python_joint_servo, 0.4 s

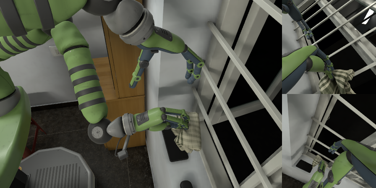R joints -27 23 -8 78 -32 52 28, 695 -134 1280, 0 0 -100, 100 0 0, 118, tips 15 -28 141, 23 110 144, 6 110 144. L joints -17 66 28 92 19 -85 -53, 770 -154 1093, 88 0 -47, -47 1 -88, 3, tips 11 -26 146, 23 -42 144, 7 -47 145. Torso joints 507. Camera 606 -461 1620, 8 65 -76, 99 -15 -3
right.servo_j([-0.478, 0.406, -0.144, 1.364, -0.559, 0.908, 0.487])
right.gripper.move(0.118)
right.move_thumb(0.015, -0.028, 0.141)
right.move_index(0.023, 0.110, 0.144)
right.move_middle(0.006, 0.110, 0.144)
left.servo_j([-0.291, 1.151, 0.486, 1.606, 0.324, -1.482, -0.918])
left.gripper.move(0.003)
left.move_thumb(0.011, -0.026, 0.146)
left.move_index(0.023, -0.042, 0.144)
left.move_middle(0.007, -0.047, 0.145)
torso.move(0.507)

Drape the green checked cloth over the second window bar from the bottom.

left.servo_j([-0.288, 1.148, 0.486, 1.613, 0.323, -1.485, -0.916])
left.gripper.move(0.000)
left.move_thumb(0.016, -0.046, 0.145)
left.move_index(0.019, -0.031, 0.138)
left.move_middle(0.006, -0.038, 0.140)
